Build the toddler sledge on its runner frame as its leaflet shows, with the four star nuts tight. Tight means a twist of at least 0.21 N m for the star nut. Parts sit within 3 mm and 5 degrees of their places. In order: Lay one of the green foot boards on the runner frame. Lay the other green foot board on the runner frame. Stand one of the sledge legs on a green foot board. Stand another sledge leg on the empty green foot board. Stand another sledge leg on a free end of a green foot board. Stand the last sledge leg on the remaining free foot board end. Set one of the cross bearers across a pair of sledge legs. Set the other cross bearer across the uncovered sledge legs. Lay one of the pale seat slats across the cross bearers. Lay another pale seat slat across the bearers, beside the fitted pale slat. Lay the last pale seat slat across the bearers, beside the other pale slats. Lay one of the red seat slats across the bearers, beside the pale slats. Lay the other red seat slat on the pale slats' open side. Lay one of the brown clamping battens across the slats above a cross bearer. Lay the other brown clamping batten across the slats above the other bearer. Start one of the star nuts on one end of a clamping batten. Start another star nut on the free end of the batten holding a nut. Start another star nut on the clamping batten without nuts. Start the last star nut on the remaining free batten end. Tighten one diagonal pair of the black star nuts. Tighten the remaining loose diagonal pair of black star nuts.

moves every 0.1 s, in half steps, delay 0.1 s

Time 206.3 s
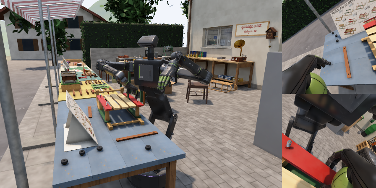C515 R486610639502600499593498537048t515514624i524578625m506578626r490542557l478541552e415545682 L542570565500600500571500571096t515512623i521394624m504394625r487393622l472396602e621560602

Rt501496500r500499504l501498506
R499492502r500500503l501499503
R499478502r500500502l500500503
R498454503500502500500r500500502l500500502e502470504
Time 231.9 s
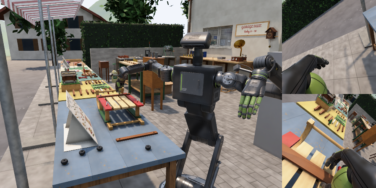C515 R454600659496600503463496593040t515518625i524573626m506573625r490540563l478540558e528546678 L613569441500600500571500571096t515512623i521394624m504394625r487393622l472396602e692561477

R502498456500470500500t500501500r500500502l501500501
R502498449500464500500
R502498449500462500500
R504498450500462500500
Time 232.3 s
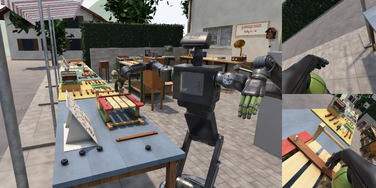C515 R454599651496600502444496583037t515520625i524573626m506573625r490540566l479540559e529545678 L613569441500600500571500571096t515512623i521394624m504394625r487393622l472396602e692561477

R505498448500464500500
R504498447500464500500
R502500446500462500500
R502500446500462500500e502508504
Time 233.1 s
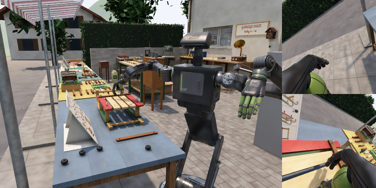C515 R456599629496600500408497540037t515521625i524573626m506573625r490540566l479540559e530546678 L613569441500600500571500571096t515512623i521394624m504394625r487393622l472396602e692561477

R504498447500464500500
R505498448500464500500
R505498448500462500500
R507498449498462499500e489508495
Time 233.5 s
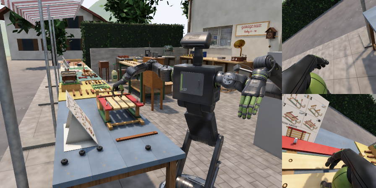C515 R457599617497600500401497513037t515521625i524573626m506573625r490540566l479540559e527545677 L613569441500600500571500571096t515512623i521394624m504394625r487393622l472396602e692561477

R510500449498462499500
R511500447499462502500
R512498448499464502500
R514498447500464500500
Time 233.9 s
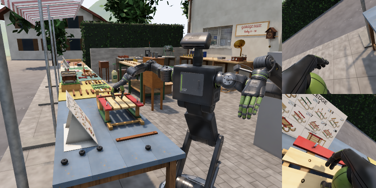C515 R459599606497600498401497485037t515521625i524573626m506573625r490540566l479540559e525546677 L613569441500600500571500571096t515512623i521394624m504394625r487393622l472396602e692560477

R515498448500462500500
R517500449500462500500
R519498450500464500500
R521498449500462500500e474508488
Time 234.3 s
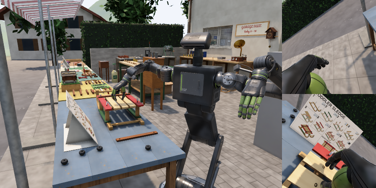C515 R462599595498600498409497458037t515521625i524573626m506573625r490540566l479540559e521546675 L613569441500600500571500571096t515512623i521394624m504394625r487393622l472396602e692560477

R521498449500462500500e475510491
R523498450500464500500
R526500450500464500500
R529500449498462499500
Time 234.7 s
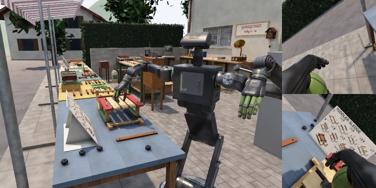C515 R467599584498600498425497434037t515521625i524573626m506573625r490540566l479540559e515548672 L613569441500600500571500571096t515512623i521394624m504394625r487393622l472396602e692561477

R529498449500462500500
R530498450500462500500
R531498449501462498500
R531498449501464498500
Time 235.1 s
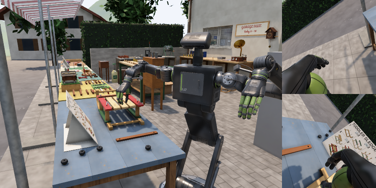C515 R474599573499600498446498416037t515521625i524573626m506573625r490540566l479540559e508548668 L613569441500600500571500571096t515512623i521394624m504394625r487393622l472396602e692561477

R533498450500464500500
R533500450500462500500
R533500450500462500500
R533498450500462500500
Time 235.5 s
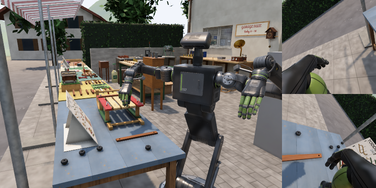C515 R481599562500600498472498404037t515521625i524573626m506573625r490540566l479540559e498550661 L613569441500600500571500571096t515512623i521394624m504394625r487393622l472396602e692561477

R533498450500464500500
R533500450500464500500
R532504452500462500500
R532510452500462500500
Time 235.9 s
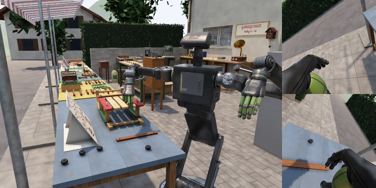C515 R488599551501600499499499400037t515521625i524573626m506573625r490540566l479540559e489553651 L613569441500600500571500571096t515512623i521394624m504394625r487393622l472396602e692561477

R530526450500464500500
R531546453500464500500
R526572460500470500500e473522446
R520590470499478502500e481522456
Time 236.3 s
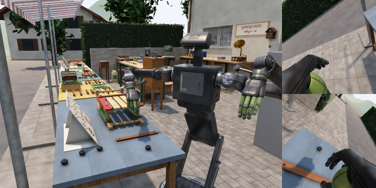C515 R494605541501600500527499404037t515521625i524573626m506573625r490540566l479540559e481558638 L613570441500600500571500571096t515512623i521394624m504394625r487393622l472396602e692561477

R512596482499486502500
R507592493498492499500
R504570501
R501544503499500502500
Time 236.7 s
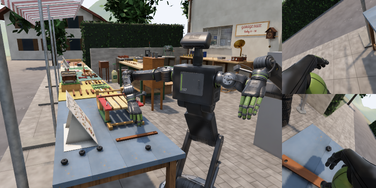C515 R497626535502600500539499408037t515521625i524573626m506573625r490540566l479540559e478563631 L613570441500600500571500571096t515512623i521394624m504394625r487393622l472396602e692561477

R501520503
hold
hold
hold
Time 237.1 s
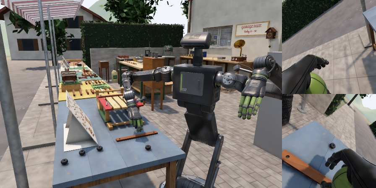C515 R498632536501600499539499408037t515521625i524573626m506573625r490540566l479540559e477565630 L613570441500600500571500571096t515512623i521394624m504394625r487393622l472396602e692561477

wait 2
R501498503
hold
R501498503
hold
R501498503
R501500503
R501510503
R501526503
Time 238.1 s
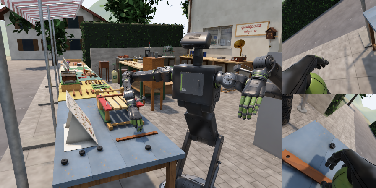C515 R497632536501600499539499408037t515521625i524573626m506573625r490540566l479540559e478565630 L613570441500600500571500571096t515512623i521394624m504394625r487393622l472396602e692561477

R501542503
R498552503
R498546503
R501530503
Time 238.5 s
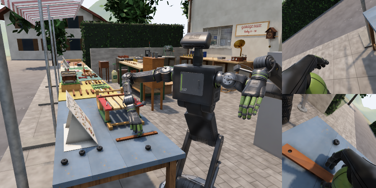C515 R497642536501600500539499408037t515521625i524573626m506573625r490540566l479540559e478568629 L613570441500600500571500571096t515512623i521394624m504394625r487393622l472396602e692561477

R501512503
R501506503
hold
hold
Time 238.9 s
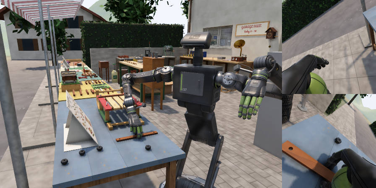C515 R497644536501600499539499408038t515520624i524573626m506573625r490540566l479540559e477569628 L613570441500600500571500571096t515512623i521394624m504394625r487393622l472396602e692561477

Rt500505500i500495500m500495500
hold
Ri500494500m500495500
Rt500506500i500494500m500495500
Ri500494500m500495500
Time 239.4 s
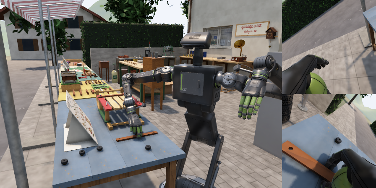C515 R497644536501600500539499408032t515521625i524568626m506568625r490540566l479540559e477569628 L613570441500600500571500571096t515512623i521394624m504394625r487393622l472396602e692561477

Rt500506500i500494500m500495500
Rt500508499i500494499m500495500
R502506501t500503499i500499499m500495500
Rt500508498i499497499m500499499
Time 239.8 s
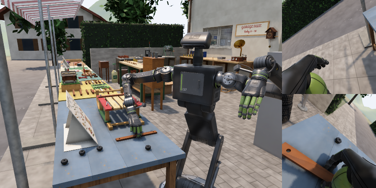C515 R497644536501600500539500408026t515522625i524562626m506563625r490540566l479540559e477569628 L613570441500600500571500571096t515512623i521394624m504394625r487393622l472396602e692561477

Rt501517496i499493498m500496497r500500498l500500498
Rt502526493i498489497m499492496r500500497
Rt502528492i498489496m499491496l500500497
R502502501r500500497
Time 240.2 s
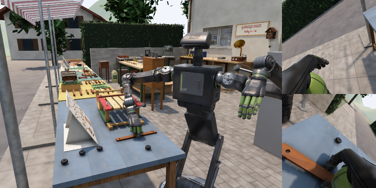C515 R497644536501600500539500408023t515523624i523560625m506561625r490540564l479540558e477569628 L613569441500600500571500571096t515512623i521394624m504394625r487393622l472396602e692561477

R502490501r500500497l501500498
R500472500t503526493m500491496r500500497l501501498
R500442500i499488496m500490496r500500497l500501498
R501418503
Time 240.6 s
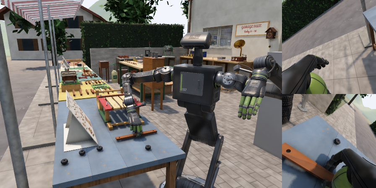C515 R497640536501600500539499408023t514524624i523561625m506562625r490540560l479540555e478568628 L613570441500600500571500571096t515512623i521394624m504394625r487393622l472396602e692561477

R499404509r500501497l500500498
R496400517
R491400525l500501498
R486404536
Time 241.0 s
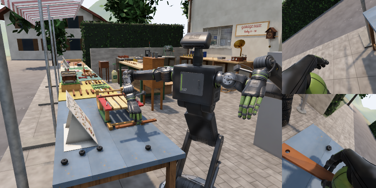C515 R496620538501600499539499408022t514524624i524561625m507562625r491541557l479541553e479562633 L613570441500600500571500571096t515512623i521394624m504394625r487393622l472396602e692561477

R479414551r499501499l500501499
R473424563
R466436573
R462450583
